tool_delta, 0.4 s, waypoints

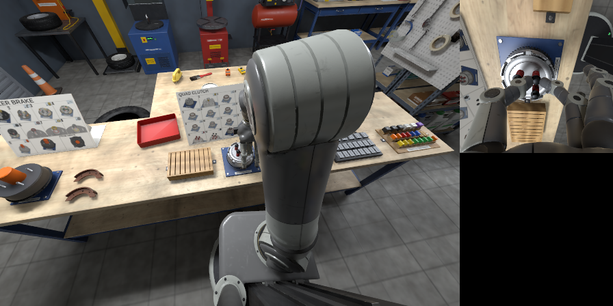R 79 616 462, 0 100 0, 17 0 -99, 11, tips 0 -18 175, 30 95 176, 0 16 178, -30 95 177. Camera 745, 0 82 58, 100 0 0

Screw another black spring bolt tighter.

R500500492500500500505t500495501i500500500m500501500r500500500
